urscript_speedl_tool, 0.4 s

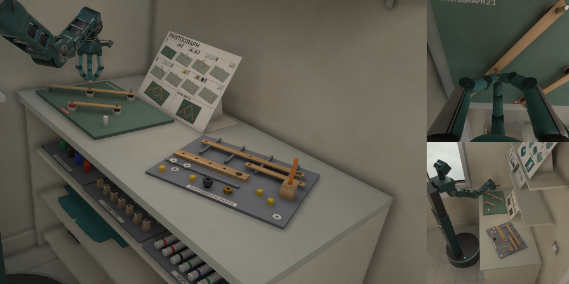R -420 519 1559, 0 100 -1, 27 -1 -96, 7, tips 0 -10 152, 11 6 152, -10 6 152. Base. Camera 1393, 5 43 90, 99 -12 0

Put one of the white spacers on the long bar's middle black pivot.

speedl(in_tool([-0.002, -0.006, 0.015, 0.00, 0.00, 0.00]), a=5)
rq_move(255)
set_thumb([0.000, 0.000, 0.000])
set_index([0.000, 0.000, 0.000])
set_middle([0.000, 0.000, 0.000])
set_base([0.000, 0.000, 0.000])
